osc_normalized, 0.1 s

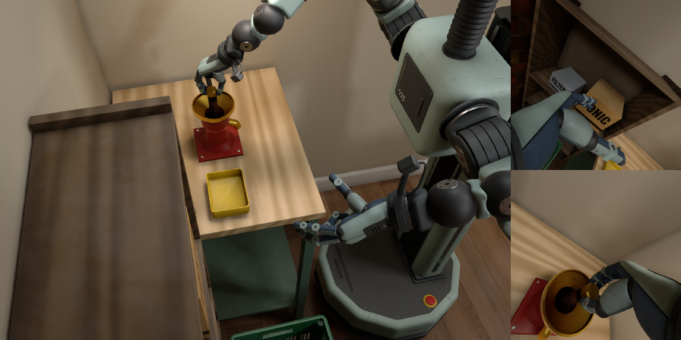R 568 -210 1005, 0 0 -100, 90 -43 0, 21, tips 14 23 104, 20 56 105, 5 56 105, -8 34 52. L 451 311 1198, 57 -79 -22, -71 -61 35, 81, tips 13 11 103, 20 -89 104, 5 -89 105, -9 -33 56. Base. Camera 623 716 1833, -11 -61 -78, -98 20 -2

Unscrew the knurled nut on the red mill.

[-0.003, 0.001, 0.000, -0.003, 0.006, 0.308, 0.85, 0.000, 0.000, 0.000, 0.000, 0.000, 0.000, 0.000, 0.000, 0.000, 0.000, 0.000, -0.010, 0.000, 0.000, 0.000, 0.000, 0.000, 0.000, -1.00, 0.000, 0.000, 0.000, 0.000, 0.000, 0.000, 0.000, 0.000, 0.000, 0.000, 0.000, 0.000, 0.000, 0.000, 0.000]
